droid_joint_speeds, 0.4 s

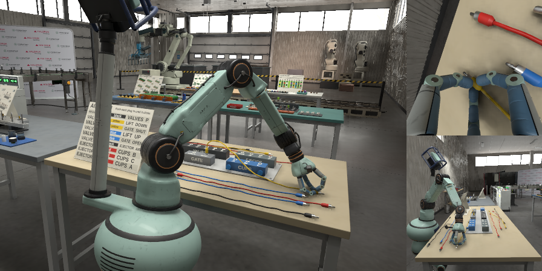R joints 40 34 100 -54 27 -78, 353 -476 8, -4 -57 -82, 5 82 -57, 11, tips 0 -11 130, 13 5 133, -14 6 132. Torso joints 218. Base. Camera -807 -483 510, 89 39 -25, 41 -91 3

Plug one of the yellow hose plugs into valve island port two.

[-0.04, -0.12, 0.06, 0.07, 0.05, -0.05, 1.00, 0.000, -0.002, 0.003, -0.002, 0.001, -0.002, 0.000, 0.000, 0.000, 0.000, 0.000, 0.000, 0.000]
